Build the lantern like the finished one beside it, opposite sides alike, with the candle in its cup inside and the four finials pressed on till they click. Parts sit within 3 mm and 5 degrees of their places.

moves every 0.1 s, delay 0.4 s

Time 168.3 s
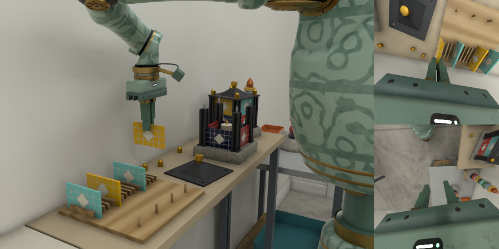C514 R623501546500600500405500533035e690465527 L475552468500600500451500413005e464474400

L537485538
L537485538
L537485538
L537484539
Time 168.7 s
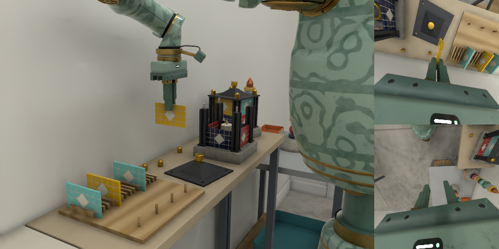C514 R623501546500600500405500533035e690465527 L489543483500600500451500413005e465470415

L537484538
L537484539501501500500
L536485538
L536485538
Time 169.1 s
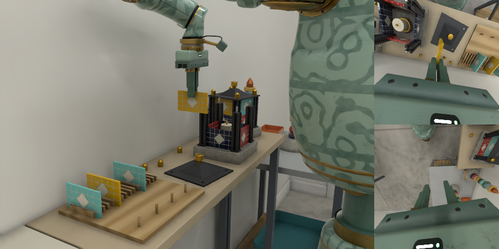C514 R623501546500600500405500533035e690465527 L504537499500600499451500413005e472468434

L536485538
L537485539
L533494534
L527508527
